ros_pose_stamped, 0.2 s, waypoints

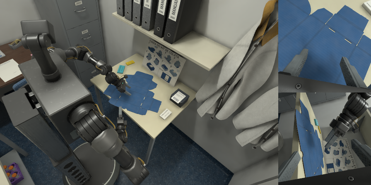R 356 -42 89, 60 80 0, 0 0 100, 110. L 545 87 86, 53 -40 -74, -60 -80 0, 70. Base. Camera -15 -596 1138, 45 45 -77, 75 -65 5
right_pose: {position: {x: 0.3562, y: -0.0416, z: 0.0888}, orientation: {x: 0.221, y: 0.672, z: 0.671, w: 0.223}}
right_gripper: {position: 0.1100}
left_pose: {position: {x: 0.5450, y: 0.0874, z: 0.0862}, orientation: {x: 0.886, y: -0.295, z: 0.340, w: 0.115}}
left_gripper: {position: 0.0700}
base: {forward: 0.0000, left: 0.0000, turn_left: 0.000}

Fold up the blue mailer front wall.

right_pose: {position: {x: 0.3565, y: -0.0414, z: 0.0891}, orientation: {x: 0.220, y: 0.672, z: 0.671, w: 0.224}}
left_pose: {position: {x: 0.5451, y: 0.0874, z: 0.0836}, orientation: {x: 0.886, y: -0.295, z: 0.340, w: 0.115}}
